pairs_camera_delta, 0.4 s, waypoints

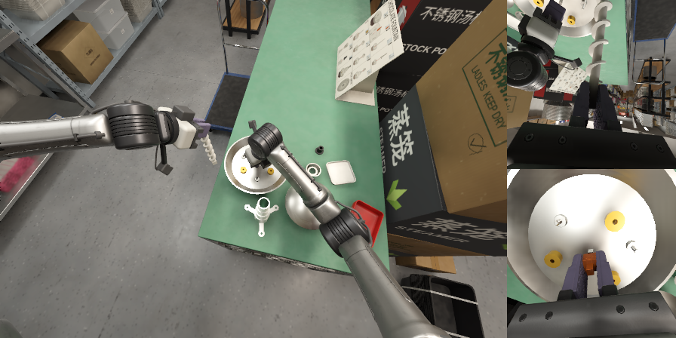R 18 -30 694, -8 29 95, 88 -43 20, 16. L -135 -106 498, 46 -18 87, -76 -59 28, 10. Base. Camera 716, 0 -43 -90

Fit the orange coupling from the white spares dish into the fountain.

R: position x=+0 y=+5 z=+9 grip=-16 | L: position x=+0 y=+0 z=+0 grip=-10 | base forward=+0 left=+0 turn_left=+0.0
